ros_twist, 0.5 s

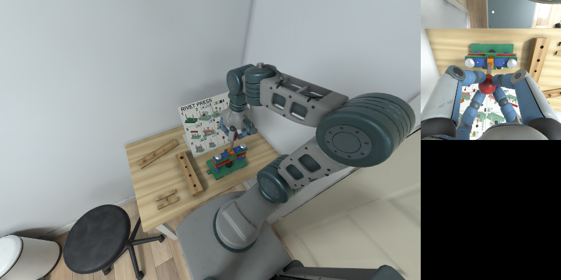R 340 -156 286, 5 -4 -100, 72 69 1, 24, tips 0 -26 156, 16 0 156, 0 17 156, -28 0 157. Base. Head -28 52. Camera 6 128 794, 54 -29 -79, -47 -88 0

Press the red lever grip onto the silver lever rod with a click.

twist: {linear: {x: 0.000, y: 0.000, z: -0.017}, angular: {x: 0.00, y: 0.00, z: 0.00}}
gripper: {position: 0.008}
thumb: {thumb_x: 0.000, thumb_y: 0.000, thumb_z: 0.000}
index: {index_x: 0.000, index_y: 0.000, index_z: 0.000}
middle: {middle_x: 0.000, middle_y: 0.000, middle_z: 0.000}
ring: {ring_x: 0.000, ring_y: 0.000, ring_z: 0.000}
cmd_vel: {linear: {x: 0.000, y: 0.000}, angular: {z: 0.000}}
head: {pan: 0.00, tilt: 0.00}
